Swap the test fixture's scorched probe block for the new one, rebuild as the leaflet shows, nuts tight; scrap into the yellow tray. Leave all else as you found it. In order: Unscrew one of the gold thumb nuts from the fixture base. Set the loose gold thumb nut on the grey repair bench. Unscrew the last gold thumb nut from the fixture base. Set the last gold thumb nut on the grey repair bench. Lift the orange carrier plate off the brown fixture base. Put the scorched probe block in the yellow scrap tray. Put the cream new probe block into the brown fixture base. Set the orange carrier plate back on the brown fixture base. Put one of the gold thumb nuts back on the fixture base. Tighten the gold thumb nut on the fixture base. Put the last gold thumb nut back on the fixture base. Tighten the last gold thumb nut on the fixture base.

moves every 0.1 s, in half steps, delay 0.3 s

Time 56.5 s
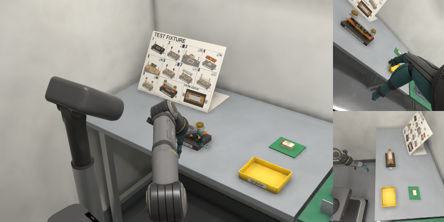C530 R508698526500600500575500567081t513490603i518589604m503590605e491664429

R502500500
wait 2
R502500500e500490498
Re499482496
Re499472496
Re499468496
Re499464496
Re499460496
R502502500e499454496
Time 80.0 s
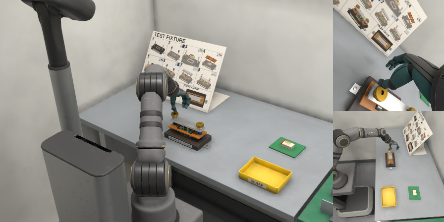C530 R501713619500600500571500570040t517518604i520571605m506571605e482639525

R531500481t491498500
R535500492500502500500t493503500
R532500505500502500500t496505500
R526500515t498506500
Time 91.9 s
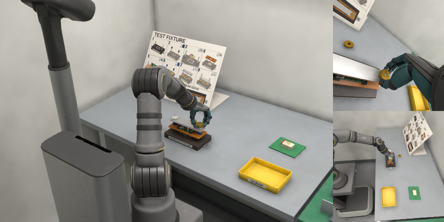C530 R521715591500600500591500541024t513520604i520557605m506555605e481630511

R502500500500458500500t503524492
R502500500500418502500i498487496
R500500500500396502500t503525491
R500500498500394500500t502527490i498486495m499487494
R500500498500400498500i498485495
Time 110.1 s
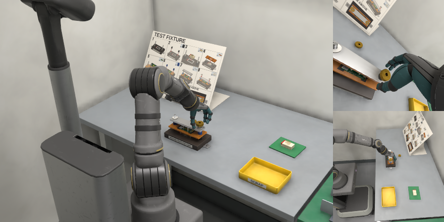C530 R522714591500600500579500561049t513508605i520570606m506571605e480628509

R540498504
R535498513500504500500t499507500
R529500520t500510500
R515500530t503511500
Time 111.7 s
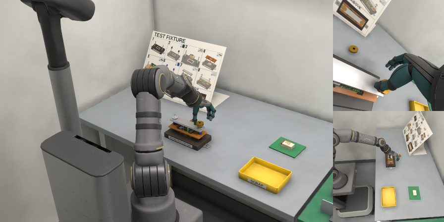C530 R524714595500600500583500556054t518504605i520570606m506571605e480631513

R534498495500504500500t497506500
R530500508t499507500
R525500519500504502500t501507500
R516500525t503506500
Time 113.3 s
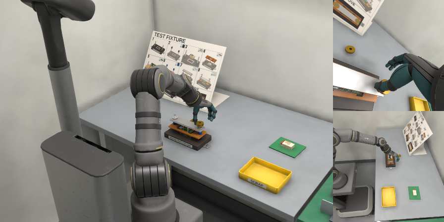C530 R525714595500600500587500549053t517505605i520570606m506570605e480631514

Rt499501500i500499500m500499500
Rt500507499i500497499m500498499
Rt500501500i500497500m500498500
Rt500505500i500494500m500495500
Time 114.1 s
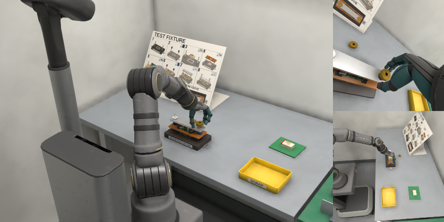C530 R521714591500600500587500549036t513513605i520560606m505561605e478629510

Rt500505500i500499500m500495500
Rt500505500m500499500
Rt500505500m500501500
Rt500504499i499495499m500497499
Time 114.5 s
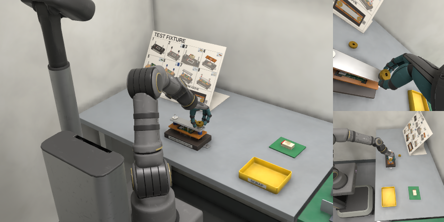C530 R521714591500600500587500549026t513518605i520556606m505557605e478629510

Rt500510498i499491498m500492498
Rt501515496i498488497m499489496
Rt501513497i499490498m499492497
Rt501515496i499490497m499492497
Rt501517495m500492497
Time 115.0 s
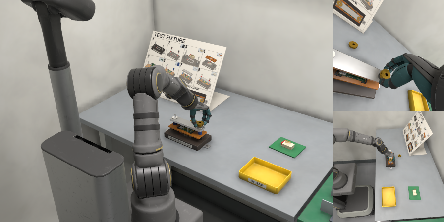C530 R521714591500600500587500549023t513520605i520556606m506556606e478629510

Rt501518494i498489496m500491496
hold
Rt501511497i498492498m500494498
Rt501513496i498491497m500493497
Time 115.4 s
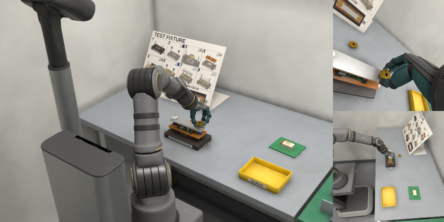C530 R521714591500600500587500549021t513521604i521555606m505555605e478629510

R500498498500492500500t501516496i498490497m500492497
R500496498500478500500t502518495i498489497m500491497
R500496498500454500500
R500498498500430502500m500491496
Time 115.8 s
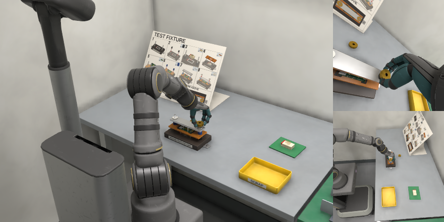C530 R521714591500600500587500549022t513521604i520555606m505555605e478629510

R500498498500410502500t501517495
R502496498500412500500
R502494498502424498500
R502488498502438498500
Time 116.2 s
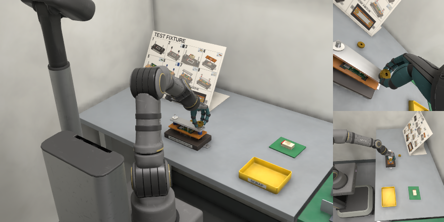C530 R521714591499600499567501574021t513522604i520556606m505556605e483627506

R502480500502446500500
R508470509502458502500
R515462521
R531466549t502516496
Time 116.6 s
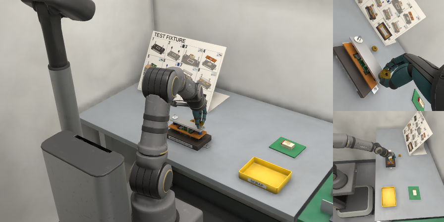C530 R521713591500600499535501594021t513522604i521556606m505556605e491627502

R548478580500496500500t502511498i498491498m500493498
R559510596t502511497i498492497
R561546595t502513496
R551582577t501516496i499492497
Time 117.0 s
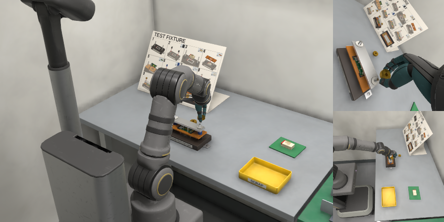C530 R524708597500600500524500597022t513520604i520554606m505555605e496629504

R540606555t501518495i499491497m500493497
R526608535t501519495i499490497m500492497
R516596519
R510576510
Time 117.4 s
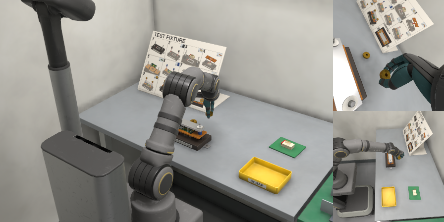C530 R533718610500600499523501597022t513520604i520554605m505554605e504640517

R507556505
R505540503t502515497i498492498m499494498
R502528502t502511497i499494498m499495498
R502518500t501505499i499497499m500498499
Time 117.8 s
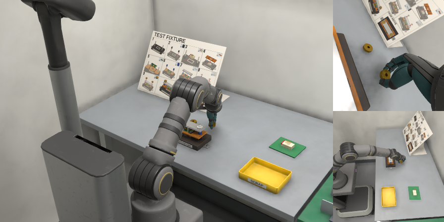C530 R535730613500600499524501597021t513520604i521554605m506554605e507646522

Rt499500500i501500500m501500500
Rt499499500i500501500m501501500
Rt500499500i500502500m500502500
Rt500498500i500502500m500502500
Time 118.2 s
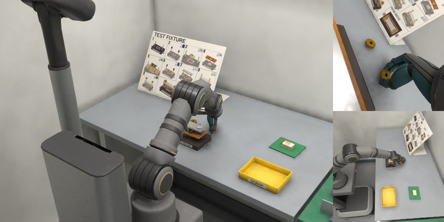C530 R535735613500600500524500597023t513519604i520555605m505555605e509649524

Rt500496500i500504500m500504500
Rt500492500i500511500m500511500
R500500500t500491500i499512500m500512500
Rt500492500i499512500m500511500
Rt500498500m500507500
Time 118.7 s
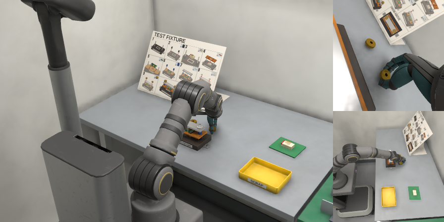C530 R535735613500600500524500597029t513517604i521558605m506558605e509649524

Rt500503500
Ri500499500m499502500
Rt500502500i500499500m499503500
Rt500508499i500496500m500497500
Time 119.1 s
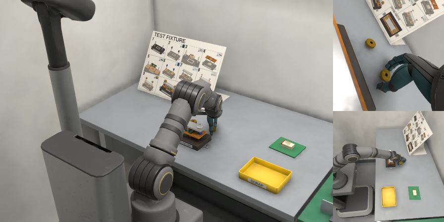C530 R535735613500600500524500597048t512509605i520570605m506569605e509649524

Rt501514498i500493500m500492499
Rt501519496i499491499m500489498
Rt500496500i500498500m500498500
hold
Rt499486502
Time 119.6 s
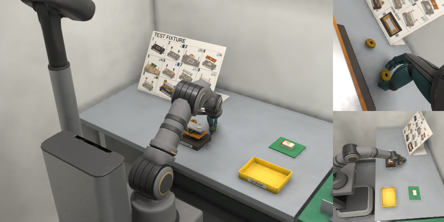C530 R535735613500600500524500597034t513520604i520566605m505566605e509649524

Rt500493501i501503500
Rt500498500
hold
R502494500
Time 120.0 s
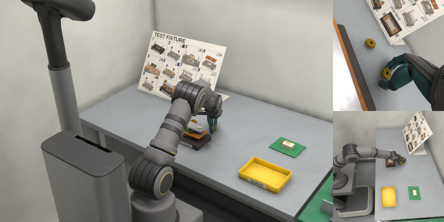C530 R535735613500600500524500597039t512514604i520564605m505566605e509649524

R500482498
R499460496
R494432491i500499500
R488406484500504500500t500495500i500504500m500504500
R478386476500512500500t500490500i500509500m500510500
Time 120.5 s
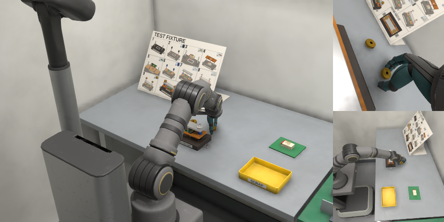C530 R535735613500600500524500597041t513513604i520566605m505566605e509648524

R461384470500522500500t500487500i500512500m500512500
R430406462498534500500
R405438457500542500500t500495500
R386476455500548502500
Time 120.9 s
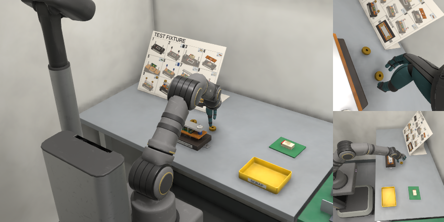C530 R534722612500600500526500597048t513509604i520570605m505570605e505641519

R389510458500548502500
R415546467500542500500
R447570481500534500500
R476576491500522500500
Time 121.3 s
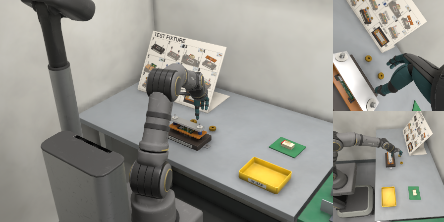C530 R521710605500600500544500590065t512500604i520578605m505578605e489631513

R491566496500514500500
R497550497
R500534498
R502518500
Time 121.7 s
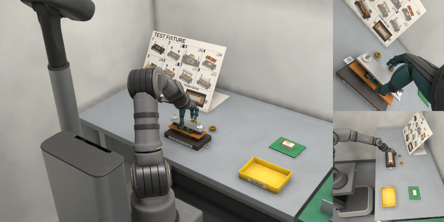C530 R510719601500600500562500579066t512500604i520578605m505578605e477631514

R502508500
hold
hold
Rt500506500i500495500m500496500
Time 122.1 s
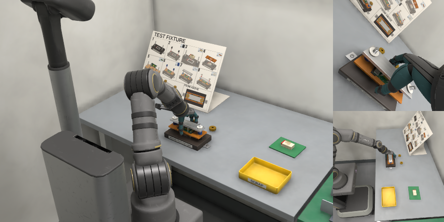C530 R509726601500600500564500577066t512500604i520578605m505578605e475634518

Rt500507500i500494500m500494500
Rt500507500i500494500
Rt500506500i500494500m500495500
Rt500501500i500494500m500495500
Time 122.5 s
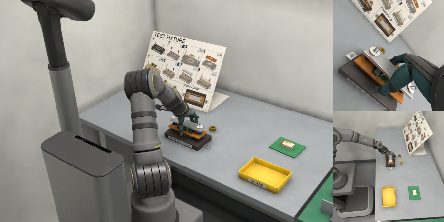C530 R509726601500600500564500577061t513503604i520576605m505577605e475634518

Rt500502500i499499500m500500501
Rt501511500i499496500m500497500
Rt501521498i499492500m500493499
R502498500t502525497i499489500m500490498
R502494500t501523497i499488499
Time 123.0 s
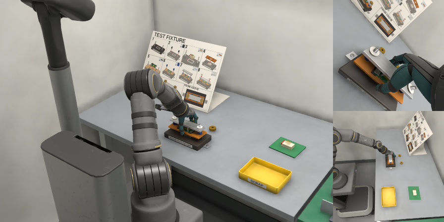C530 R509726601500600500564500577054t513505604i520571605m505571605e475634518

R502492500t501523497i499487499m500488498
Rt501523496
hold
hold
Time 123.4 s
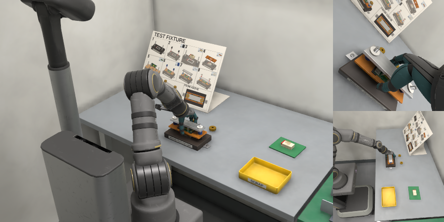C530 R509726601500600500564500577051t513508604i520571605m505572605e475634518

hold
R502496500
R502492500
R502486498
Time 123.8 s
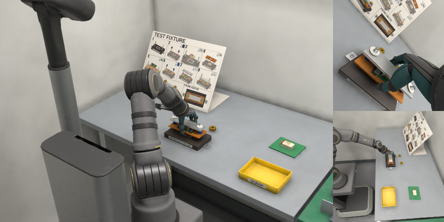C530 R509725601500600500564500577051t512508604i520571605m505571605e475634518

R502484498500502502500
R502482498
R500482500
R502482500
R502482500
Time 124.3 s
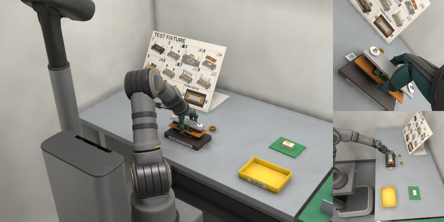C530 R509724601500600500564500577051t512508604i520571605m505571605e476633516

R502482498
R502482498
R502482498
R502482500
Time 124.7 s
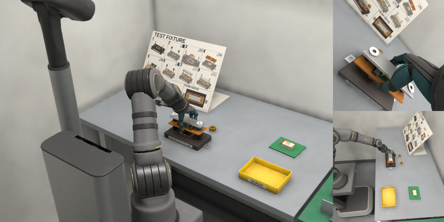C530 R509721601499600500565500576051t512508604i520571605m505571605e476632515

R500482500
R500482500
R500482500
R502482500
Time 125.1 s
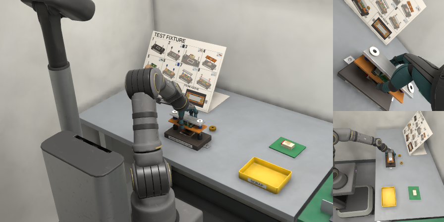C530 R509719601499600500565500576051t512508604i520571605m505571605e476631514

R502482500
R502482500
R502482500
R502482500
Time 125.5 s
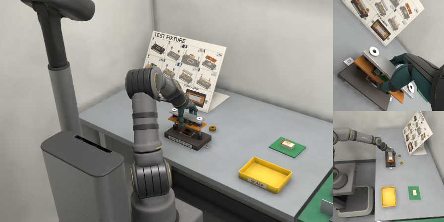C530 R509716601499600500565500576051t512508604i520571605m505571605e477631513

R502482500
R502482500
R502484498
R502488498
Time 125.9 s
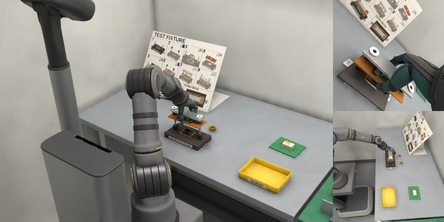C530 R509714601499600500565500576051t512508604i520571605m505571605e477630512

hold
hold
hold
R510498508
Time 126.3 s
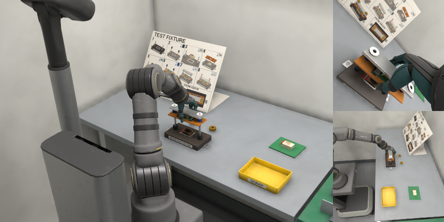C530 R509712601499600500565500576051t512508604i520571605m505571605e477629511

R519498521
R533498538
R544500554
R555504566
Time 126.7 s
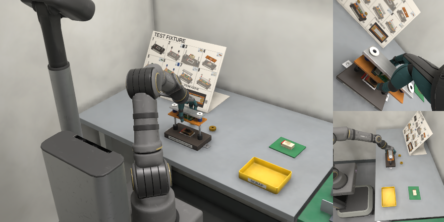C530 R509711601499600500565500576051t512508604i520571605m505571605e477629511

R560514571
R559534567
R554552560502500502500
R541570546
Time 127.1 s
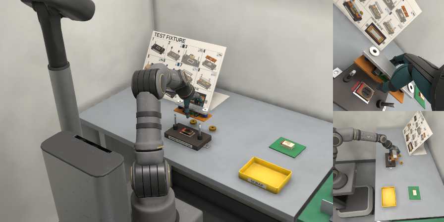C530 R517712611499600500565501576051t512508604i520571605m505571605e482636520

R530578534
R519572521
R513560512
R507544505
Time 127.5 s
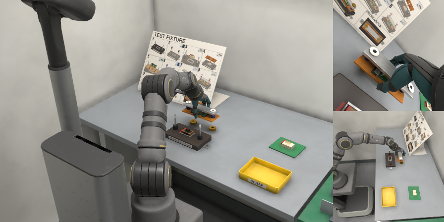C530 R524720619498600500565501576051t512508604i520571605m505571605e486643528

R505532503
R502522502
R502518500t502518498i500491500m499492499
Rt500506500i500497500m500497500
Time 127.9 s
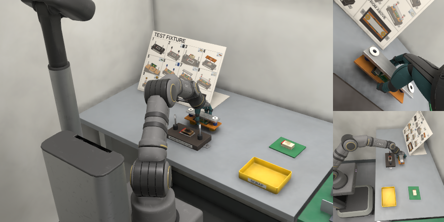C530 R526730622498600500565501576050t512508604i520571605m505571605e488649533

Rt500499500i500501500m500501500
Rt500499500i500501500
Rt500499500i500502500m500502500
Rt500498500i500502500m500502500
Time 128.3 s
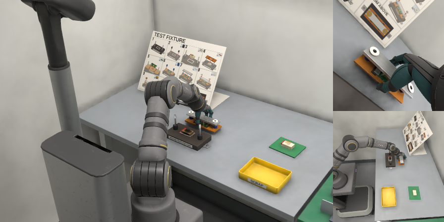C530 R526733622498600501565501576052t513507605i520572606m505572606e488651534

Rt500493500i500506500m500506500
Rt500493500i500506500m500507500
Rt500495500i500504500m500504500
Ri500501500m500501500
hold
Rt500501500
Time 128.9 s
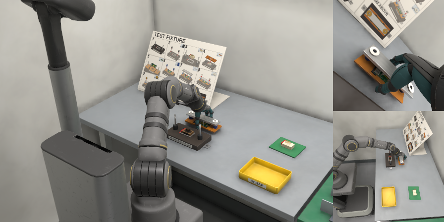C530 R526733622498600501565501576066t512500605i520579606m505579606e488651534

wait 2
R502486500
R500470498
R499444496
R494424489t500503500i500498500m500498500
R480414472t500508500i500493500m500492500
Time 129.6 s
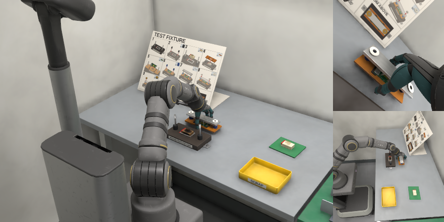C530 R526732622498600501565501576067t512500605i520579606m505579606e488651534

R460418449502500500500t500512500i500489500m500488500
R441442427502500498500t500511500i500489500m500488500
R430466413503498495500t500502500i499500500m500499500
R432494414503498493500t501509499i499496500m500496499
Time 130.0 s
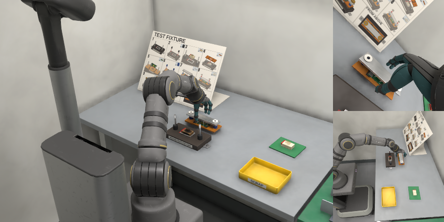C530 R523720619499600501565500576054t513506605i520573606m505573606e485643527

R441510425t500502500i500496500m500497500
R457524444t500505499i500495499m500495499
R472532463500500498500t500499500i500499500m500499500
R485532479t500499500i500499500
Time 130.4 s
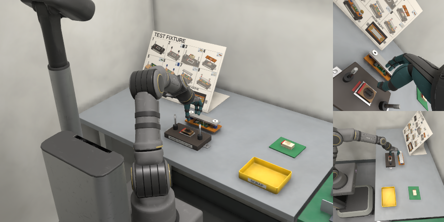C530 R513716606502600503564496577039t513515604i520567606m505566605e477633516

R494528489
R497518495i500499500
R500510498
hold
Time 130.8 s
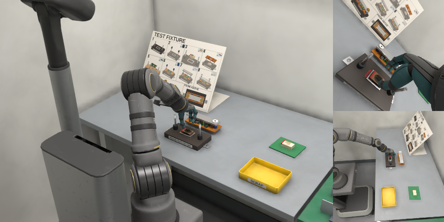C530 R509720601503600503564496577038t513514604i520565605m505565605e473632515

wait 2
R502508500t500502500i500498500m500498500
R502518500t500504500i500497500
R502526500t500502500i500498500
R502528500t500505500i500497500m500498500
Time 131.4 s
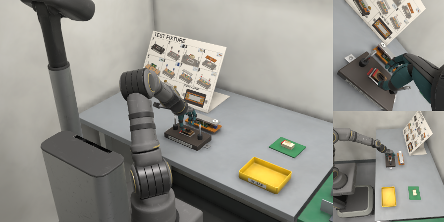C530 R509722601503600503564496577038t513514604i520565605m505565605e472633516

R502524500t500499500i500501500m500499500
R502520500t500499500i500501500
hold
hold
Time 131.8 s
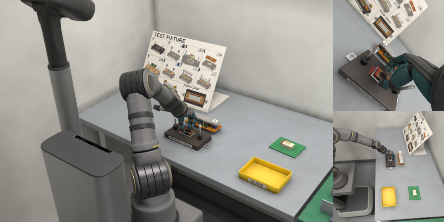C530 R509726601503600503564496577033t513517604i520562605m505563605e472634517

hold
Rt500502500i500497500m500498500
Rt500505500i500495500m500495500
Ri500495500
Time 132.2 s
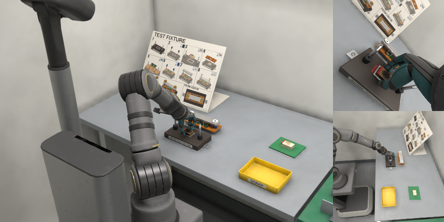C530 R509728601503600503564496577034t513516604i520563605m505562605e471635519

Rt500504500i500494500m500495500
Rt500504500i500494500m500495500
Rt500504500i500499500m501500500
Rt500503499i500497499m500499499
Rt501510497i499494498m500496498
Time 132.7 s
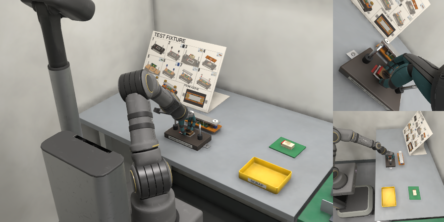C530 R509728601503600503564496577024t513520604i520557606m505558605e471635519

Rt501516495i499490497m499491497
Rt501517495i498490497m499491497
Rt501517495i499489497m499491497
hold
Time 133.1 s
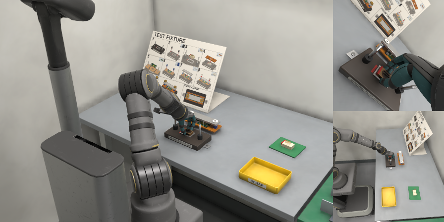C530 R509728601503600503564496577022t513522604i520556605m506557605e471635519

hold
R502486498
R502468498
R502440498
R503416497
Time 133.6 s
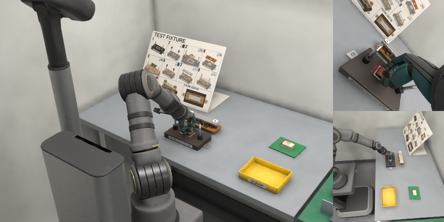C530 R509728601503600503564496577021t513522604i521556605m505556605e471635519

R510396492
R521388481
R544408456
R567440432500502500500
